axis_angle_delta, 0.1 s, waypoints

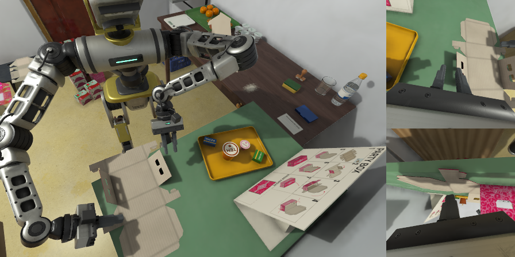R 572 -151 883, 7 86 -50, -95 -10 -30, 0. L 406 72 934, 66 -8 -75, -4 -100 7, 24. Base. Camera 735 -5 1570, -51 25 -82, 34 94 7

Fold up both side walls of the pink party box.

right position: 1.6 -0.1 -0.9; rotation: 0.08 0.80 -0.60 12.8
left position: 0.0 0.0 -0.1; rotation: 0.57 -0.69 0.44 3.2
base: 0.0 0.0 0.0
